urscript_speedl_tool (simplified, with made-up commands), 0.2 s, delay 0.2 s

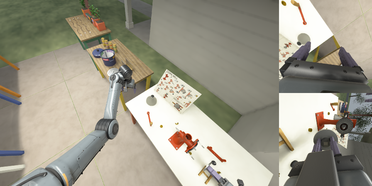R 492 839 -108, -47 41 78, -35 -90 26, 31. L -87 636 423, 0 100 0, -98 0 22, 94. Base. Camera 990, 0 85 53, 100 0 0

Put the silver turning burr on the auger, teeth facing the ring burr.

right: speedl(in_tool([-0.014, 0.080, 0.091, -0.63, -0.01, -0.16]), a=5)
right: rq_move(255)
left: speedl(in_tool([0.000, 0.000, 0.000, 0.00, 0.00, 0.00]), a=5)
left: rq_move(0)
set_base([0.000, 0.000, 0.00])
